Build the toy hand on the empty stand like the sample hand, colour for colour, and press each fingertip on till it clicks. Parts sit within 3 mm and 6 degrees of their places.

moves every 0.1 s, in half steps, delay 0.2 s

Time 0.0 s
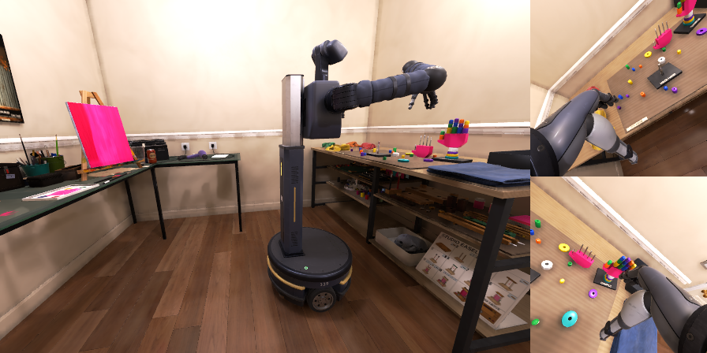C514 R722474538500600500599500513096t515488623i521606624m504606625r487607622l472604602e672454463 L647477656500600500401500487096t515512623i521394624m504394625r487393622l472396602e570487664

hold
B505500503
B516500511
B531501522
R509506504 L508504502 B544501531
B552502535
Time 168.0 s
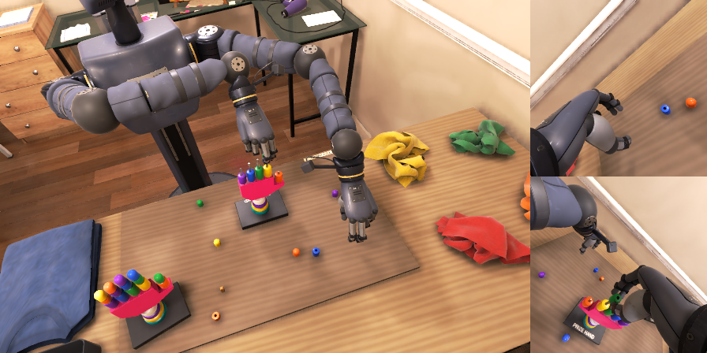C551 R486644382500600495538495408011t515533624i524560625m506559625r490543556l478542551e403594374 L537679346501600495480505598049t515485624i524421626m506421625r490459565l478460559e521622450

R499528498
R500518500
hold
hold
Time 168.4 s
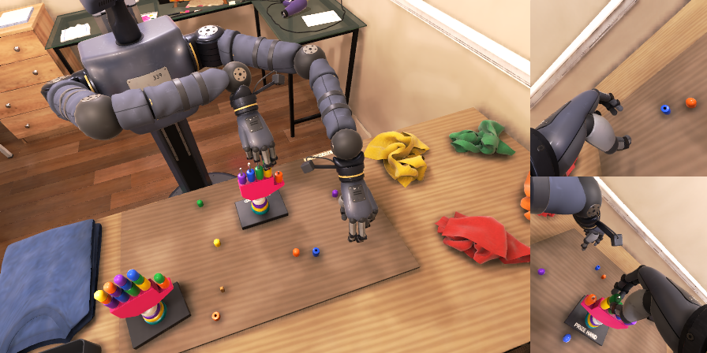C551 R486650381500600495538495408011t515533624i524560625m506559625r490543556l478542551e403597373 L537679346501600495480505598049t515485624i524421626m506421625r490459565l478460559e521622450

hold
Rt500507498i499496499m500497499
R500496500t500499500i500499500m500499500 L497500499
Rt500499500i500502500m500502500 L496500499
R498492501t500498500i500503500m500503500 L493498498
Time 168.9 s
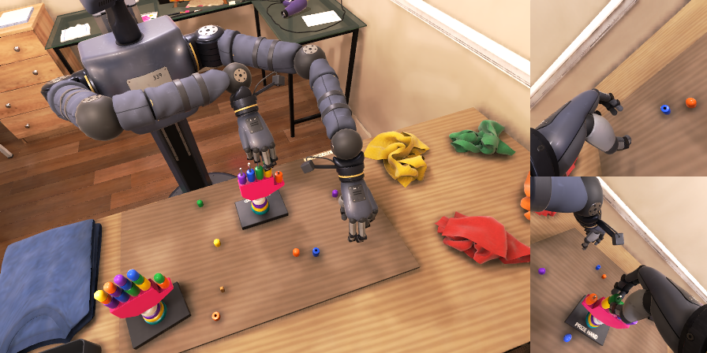C551 R486649382500600495538495408013t515532624i524560626m506560625r490543556l478542551e403597373 L537679346501600495480505598049t515485624i524421626m506421625r490459565l478460559e521622450

R497474499t500497500i500504500m500504500 L490498497
R495452491t500492500i500508500m500509500r500499502l500499501 L489500498
R486446465t500485500i500515500m500516500r500497503l501497503 L489500498
R476454438500502500500t500487500i500514500m500515500r500498506l500499504 L485500495
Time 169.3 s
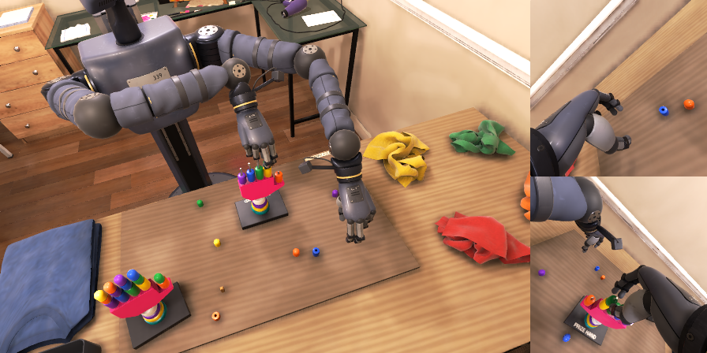C551 R486644381500600494538495408022t515528624i524565626m506565625r490543556l478542551e402595373 L535679345501600495480505598049t515485624i524421626m506421625r490459565l478460559e521621450

R467478416m500509500r500499504l501498504 L478502493
R460502404502502499500r500500503l501499506 L471504491
R458524403501504497500r500500502 L464506489
R457538407499504498500r500500502l500501503 L457508487
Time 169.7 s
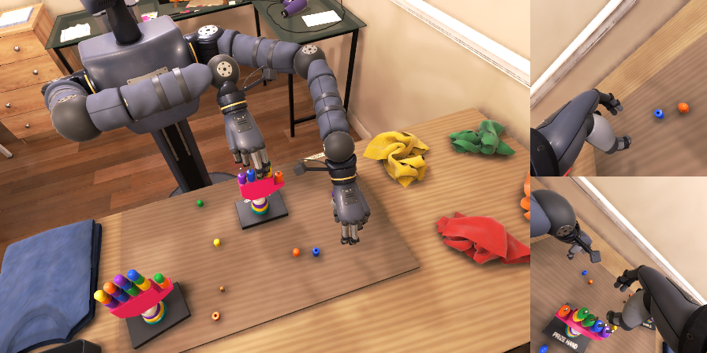C551 R479638364500600495537495407048t514516624i524579626m506579625r490541561l478539556e392594365 L531680344501600495480505598049t515485624i524421626m506421625r490459565l478460559e521621449

R458546409r500500502l500500501e449524463 L456514488
R459550413500502500500r500500502l500500501 L456522490500498500500
R460552415500504500500r500500502 L460528489
R458554415r500500502 L464532489
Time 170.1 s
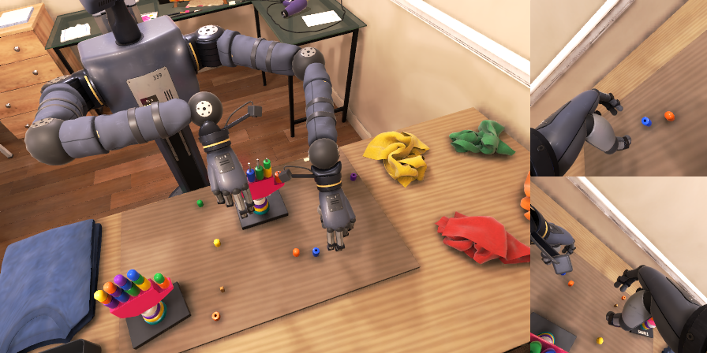C551 R470648343501600495535495406049t515515624i524579626m506579625r490540564l478539559e381600356 L522683341501600495479505598049t515485624i524421626m506421625r490459565l478460559e519622447

R458558415499504498500 L476532491e492508490
R458558417 L488530496e494504489
R459560419499502498500 L497520499e497506499
R460562421500504500500 L500510500
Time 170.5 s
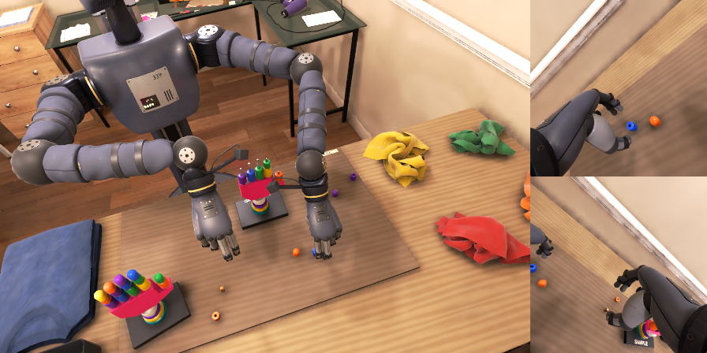C551 R461661324501600495532495405049t515515624i524579626m506579625r490540566l478539560e371608351 L516690339501600495479505598049t515485624i524421626m506421625r490459565l478460559e518624443

R463566424e476534491 L500502500
R465574430499502498500e485534493
R469580437499502498500
R473584448499502498500
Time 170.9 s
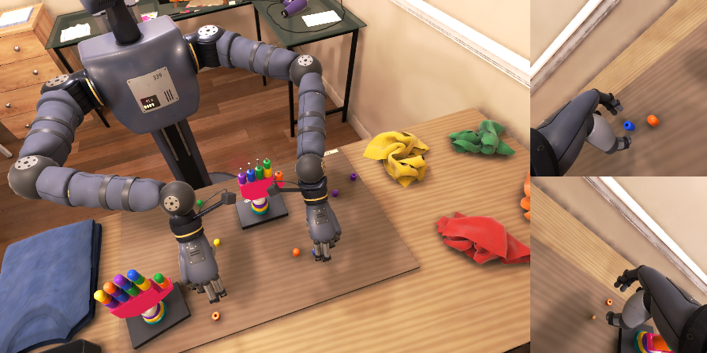C551 R453676307501600495530495405049t515515624i524579626m506579625r490540566l478539560e366616349 L516691339501600495479505598049t515485624i524421626m506421625r490459565l478460559e518625443

R485574469
R494556487
R499528496
hold
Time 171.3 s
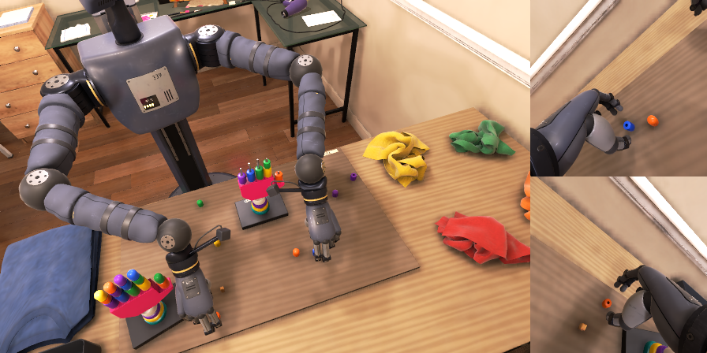C551 R449692299502600496530495405049t515515624i524579626m506579625r490540566l478539560e365625349 L516691339501600495479505598049t515485624i524421626m506421625r490459565l478460559e518625443

R501500502
hold
hold
hold
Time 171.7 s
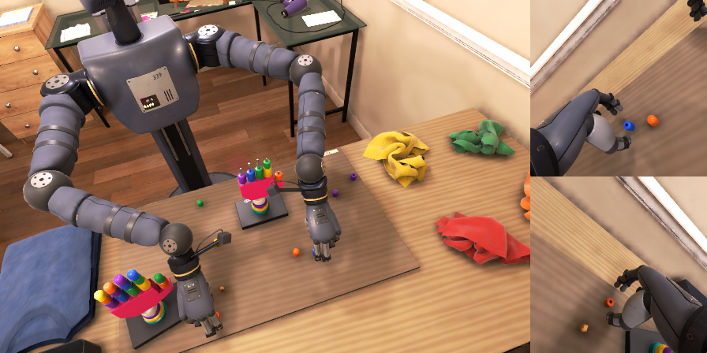C551 R449693299502600495529495405049t515515624i524579626m506579625r490540566l478539560e365626349 L516691339501600495479505598049t515485624i524421626m506421625r490459565l478460559e518625443

L501518502499500498500t500491500i500509500m500509500
R501498502 L501536502499502498500t500488500i500512500m500512500
L501536502t500488500i500512500m500512500
R500500500 L499522498t500490500i500513500m500512500
L500512500t500490500i500506500m500505500
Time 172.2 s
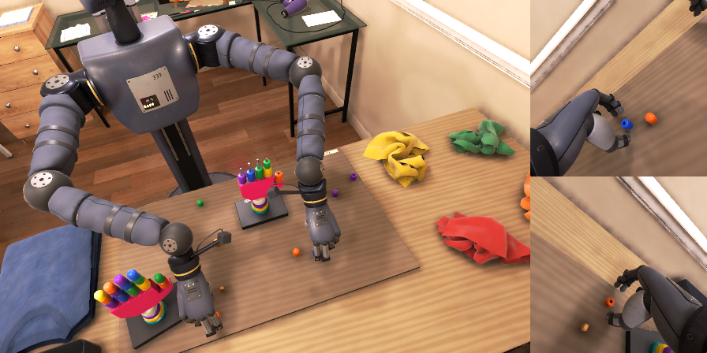C551 R449693300502600495529495405049t515515624i524579626m506579625r490540566l478539560e365626349 L516696340502600495480505598031t515477624i524430626m506431626r490459565l478460559e517628443

Lt500497500i500506500m500506500
Lt500497500
L500498500t501498499i500504499m500502499
Lt501491497i499505498m500503498r500500498l501500498
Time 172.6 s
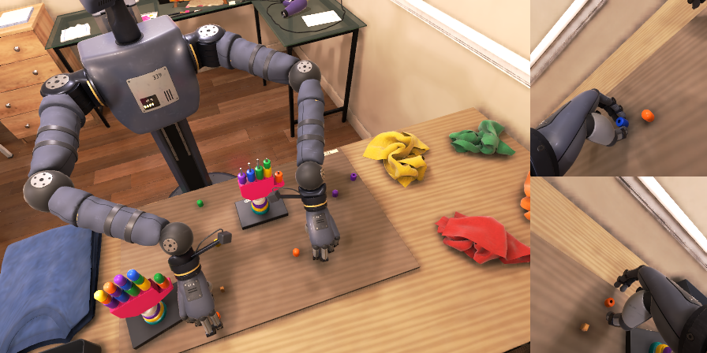C551 R449693299502600495529495405049t515515624i524579626m506579625r490540566l478539560e365626349 L516698340501600495480505598015t515469625i524439626m506439626r490459565l478460559e517629443

L500492500t502485495i499507497m500506497r500500497
L498474501t502485495l501500497
L497452503i498508497m500507497r500500497
L493428509r500500497l500500498
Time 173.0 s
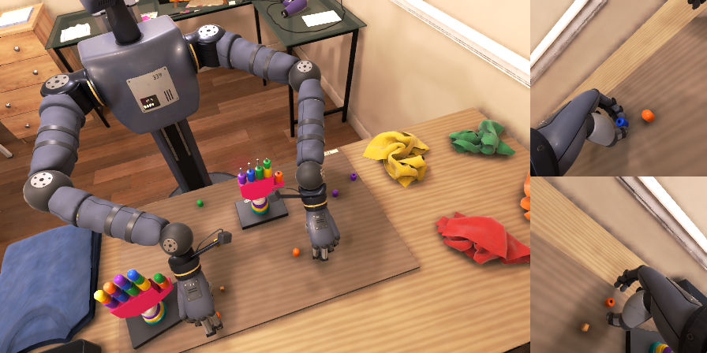C551 R449693299502600495529495405049t515515624i524579626m506579625r490540566l478539560e365626349 L516697340502600495480505598012t515467624i524440625m506440625r490459563l479460558e517627443

L484410516l500500498e515450524
L479404524t501486496r500500497l500500498
L474404530
R500500500 L471408533r500499497l500499498
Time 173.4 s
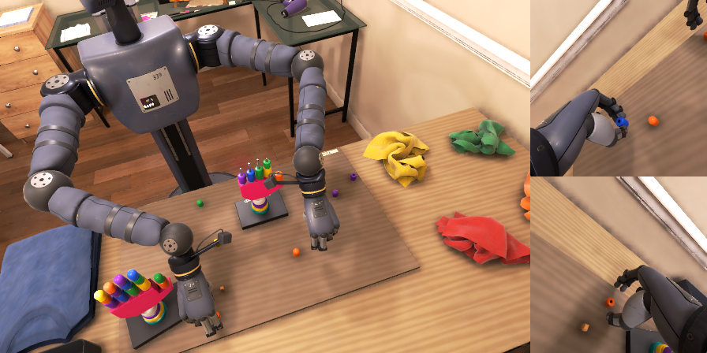C551 R449693299502600495529495405049t515515624i524579626m506579625r490540566l478539560e366626349 L514680342502600494480506598012t515467624i523440625m506441625r490459560l479460555e520618448

L470410536
L470412540e508454535
L466414543m500506498r499499498l500499498
L463414545
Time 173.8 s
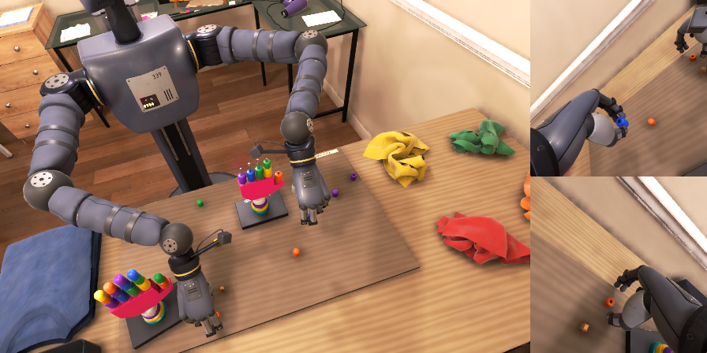C551 R449693299502600495529495405049t515515624i524579626m506579625r490540566l478539560e366626349 L507660350502600494480506598012t515467624i523440625m506441625r490459557l479459553e523609456

L460416544
L457422547
L456426551
L450434558e500466530
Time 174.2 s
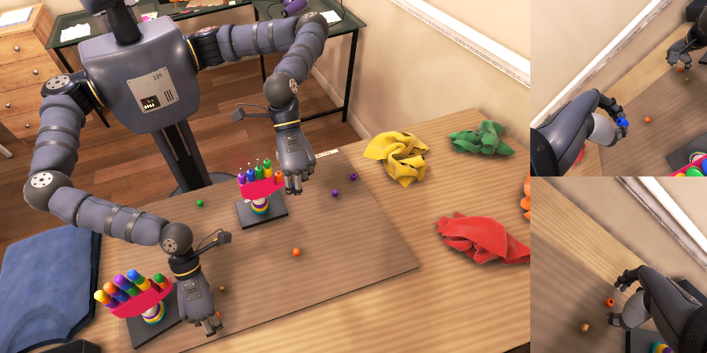C551 R449693299502600495529495405049t515515624i524579626m506579625r490540566l478539560e365626349 L499641360502600494480506598012t515467624i523440625m507441625r490458556l478459551e523601462

L445450561e500470530
L443480562e502484529
L448510558
L465532540
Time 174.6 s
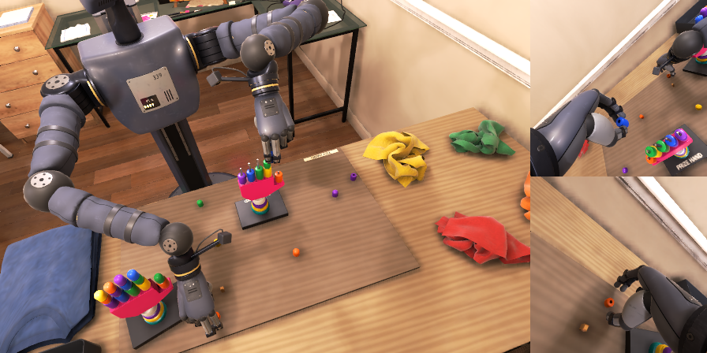C551 R449693299502600495529495405049t515515624i524579626m506579625r490540566l478539560e365626349 L488628373502600494480506598012t515467624i523440625m507441625r490458556l478459551e523596469

L483538519
L494530506
L498518501
L499510498
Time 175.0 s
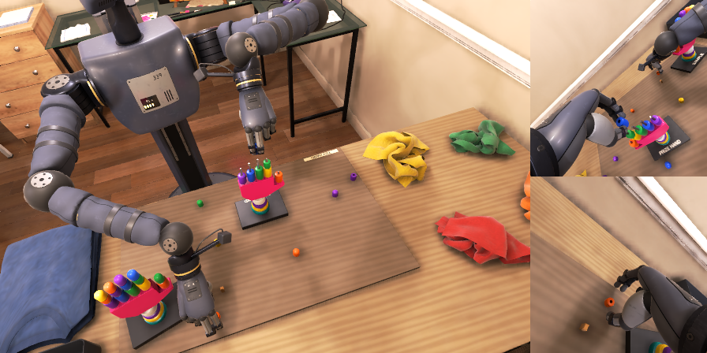C551 R449693299502600495529495405049t515515624i524579626m506579625r490540566l478539560e365626349 L481635380502600495480506598012t515467624i523440625m507441625r490458556l478459551e524598471

L500506500
hold
hold
hold
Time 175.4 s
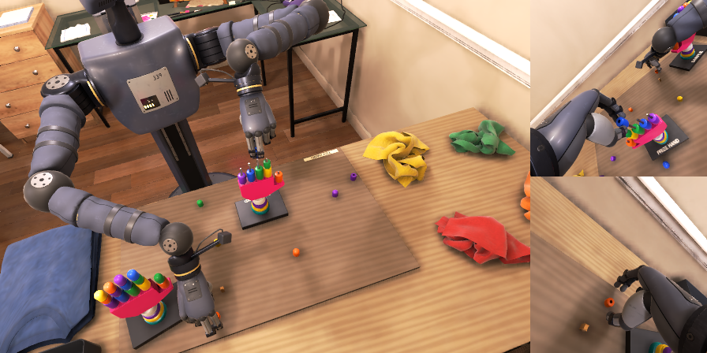C551 R449693299502600495529495405049t515515624i524579626m506579625r490540566l478539560e365626349 L481637380502600495480505598012t515467624i523440625m507441625r490458556l478459551e525599471

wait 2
L500504500499500504500
L500508500498500507500
L502510499
L500510500
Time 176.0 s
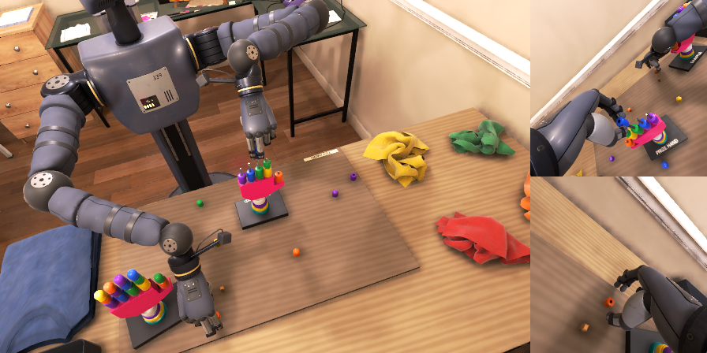C551 R449693299502600495529495405049t515515624i524579626m506579625r490540566l478539560e365626349 L481638380499600494480505598012t515467624i523440625m507441625r490458556l478459551e525600472

L498510501
L498514501
L500522500
L500530500
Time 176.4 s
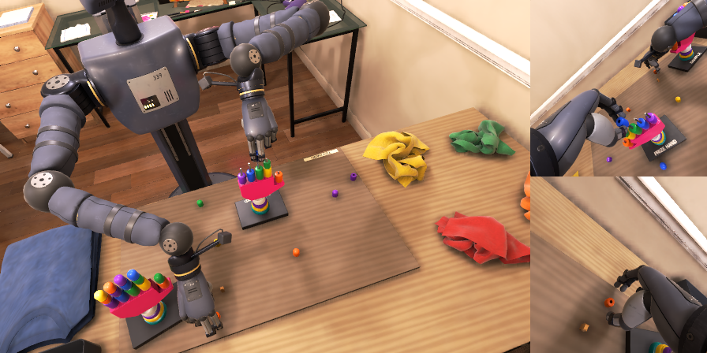C551 R449693299502600495529495405049t515515624i524579626m506579625r490540566l478539560e365626349 L481641380499600494480506598012t515467624i523440625m507441625r490458556l478459551e525601472

L498532501
L497530499
L498518501e500500500
hold
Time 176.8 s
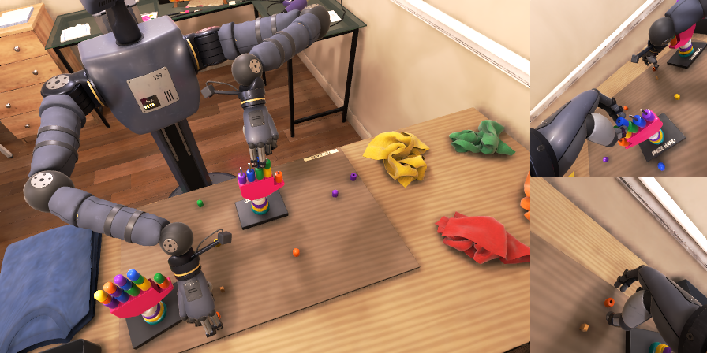C551 R449693299502600495529495405049t515515624i524579626m506579625r490540566l478539560e365626349 L481647380498600494479505598012t515467624i523440625m507441625r490458556l478459551e526604472

hold
L500500500
hold
Lt500491498i500505499m499504499r500499500
L500498500t500499500i500501500m500501500r500499500
Lt500501500i500499500m500499500r500501500
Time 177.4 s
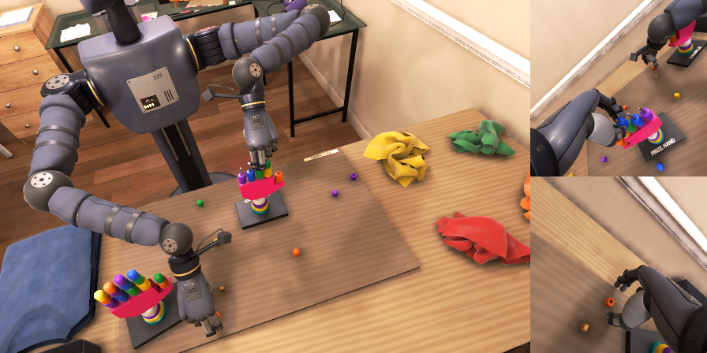C551 R449693299502600495529495405049t515515624i524579626m506579625r490540566l478539560e365626349 L481648380499600494480506598012t515467624i523440625m507441625r490458556l478459551e526603472

L498496501t500502500i499497500m501497500r500501500
L500488500t500503500i499496500m500496500
L503466501t500506500i500493500m500492500r500500501l500501501
L515452505t500514500i500486500m500485500r500501504l501502503
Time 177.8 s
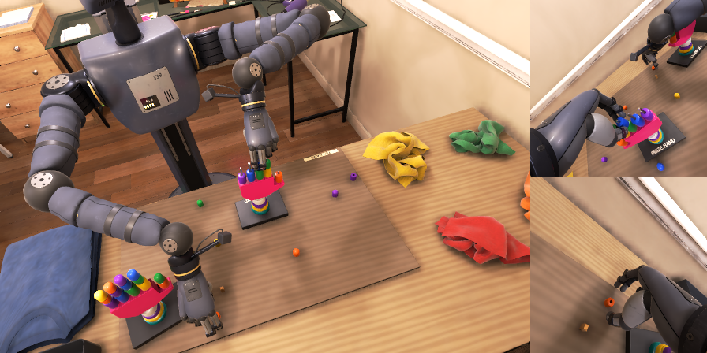C551 R449693299502600495529495405049t515515624i524579626m506579625r490540566l478539560e365626349 L481647380498600494480505598016t515469624i524438626m507438626r490458556l478459551e526603472

L543452515t500514500i500486500m500485500r500501507l501502505
L572466524i500490500r500501506
L592492532
L599518533r500500502l500500502
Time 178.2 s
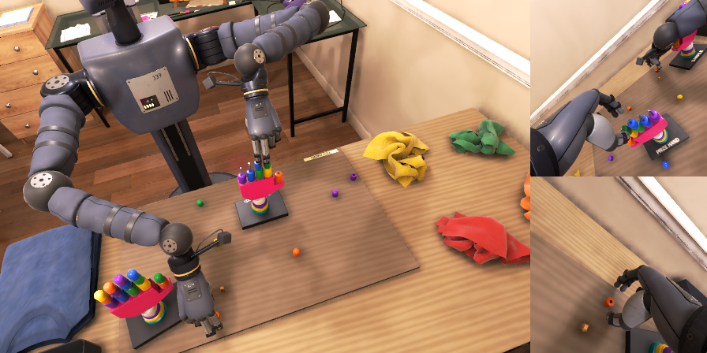C551 R449693299502600495529495405049t515515624i524579626m506579625r490540566l478539560e365626349 L487638382499600494480506598044t515483624i523423626m507423626r490460561l479461555e526602479

L596538532r500500502e500528568
L590550528501500497500r500500502l500500502
L586556527r500500502
L586562529l500500502
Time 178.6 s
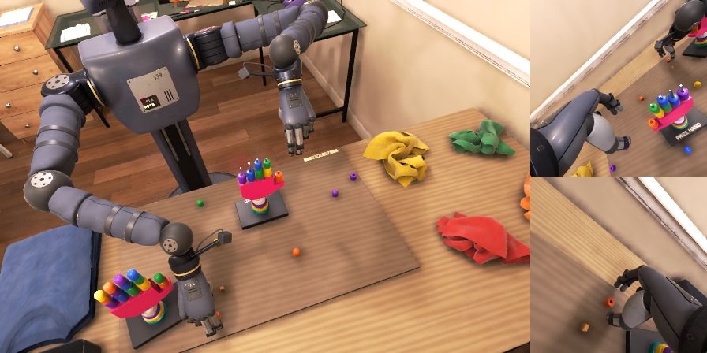C551 R449693299502600495529495405049t515515624i524579626m506579625r490540566l478539560e365626349 L509643389498600494480505598049t515486624i523421626m507421626r490460564l478461557e527609494

L585564530
L582564529
L579568527499498498500l501500500
R500500500 L579572525
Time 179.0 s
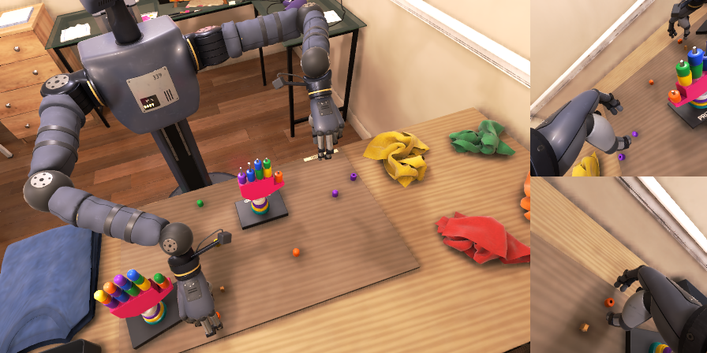C551 R449693299502600495529495405049t515515624i524579626m506579625r490540566l478539560e365626349 L528657396499600495480505598050t515486624i523421626m507421626r490460566l478461559e525615503

L574574525
L570578524501500497500
L560584521
L546582516
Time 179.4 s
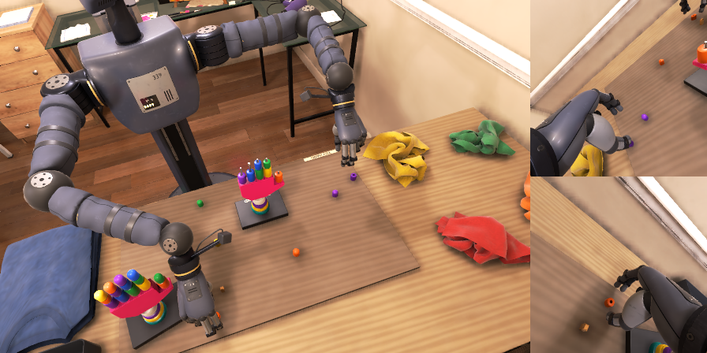C551 R449693299502600495529495405049t515515624i524579626m506579625r490540566l478539560e366626349 L545673402500600495479505598050t515486624i523421626m507421626r490460566l479461559e525618506

L526570508
L512550504e504504488
L503526501e503500490
L499508498e502496495
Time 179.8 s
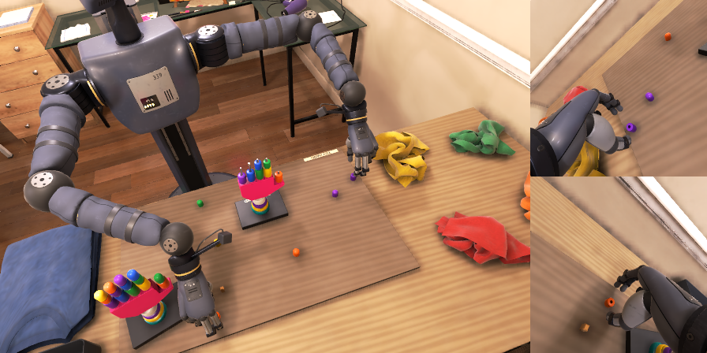C551 R449693299502600495529495405049t515515624i524579626m506579625r490540566l478539560e366626349 L553690405500600495479505598050t515486624i523421626m507421626r490460566l479461559e525621503

R498498501 Le500496500
hold
hold
L500516500t500497500i500503500m500503500
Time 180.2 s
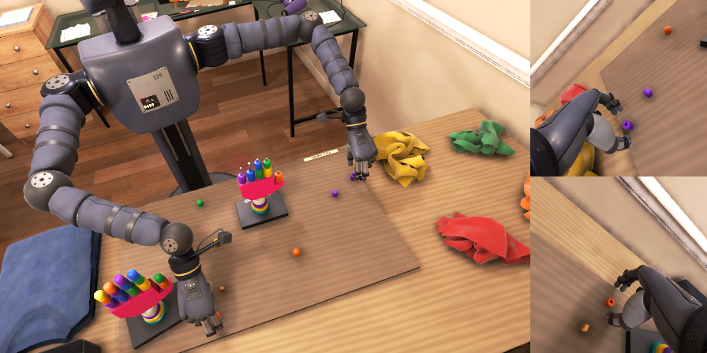C551 R449693299502600495529495405049t515515624i524579626m506579625r490540566l478539560e365626349 L554692404501600495479505598050t515486624i523421626m507421626r490460566l479461559e525620502

L502532499t500489500i500511500m500512500
L502532499t500488500i500512500m500513500
L499522498t500489500i500513500m500513500
Lt500490500i500509500m500506500
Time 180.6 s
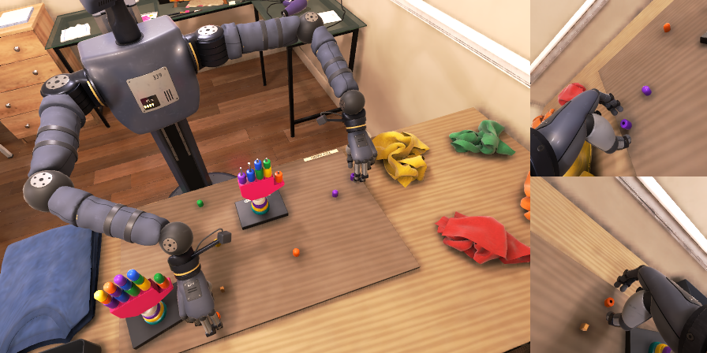C551 R449693299502600495529495405049t515515624i524579626m506579625r490540566l478539560e365626349 L554697405501600495479505598037t515480624i524428626m507428626r490460566l479461559e526621501

L500502500t500491500m500506500
Lt500496500i500504500m500505500
Lt500500499m500502499
L500498500t501496498i500504498m499502498
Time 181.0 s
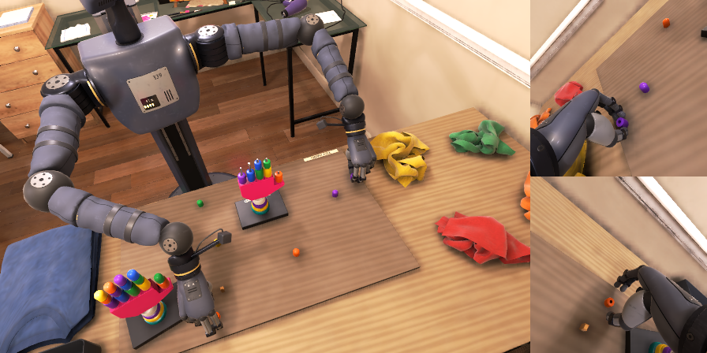C551 R449693299502600495529495405049t515515624i524579626m506579625r490540566l478539560e365626349 L554699404501600495479505598015t515468625i524438626m507438626r490460566l479461559e526622500

L498492501t502489497i499505498m499504498r500500497l500500498
L496472499t502486496i499506498m500505498
L490450497t501490498i499505499m500503499r500500497l501500497
L474428492i499506498m500504498r500500497
